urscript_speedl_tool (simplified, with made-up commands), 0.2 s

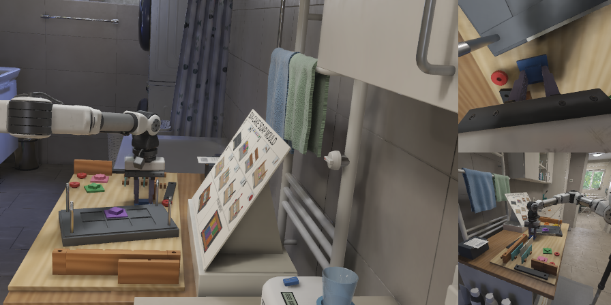R -211 519 1408, 0 100 0, -98 0 -19, 28. Camera 552, 2 25 97, 100 -7 0

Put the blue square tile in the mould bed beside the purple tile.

speedl(in_tool([-0.001, -0.001, -0.094, 0.00, 0.00, 0.00]), a=5)
rq_move(255)
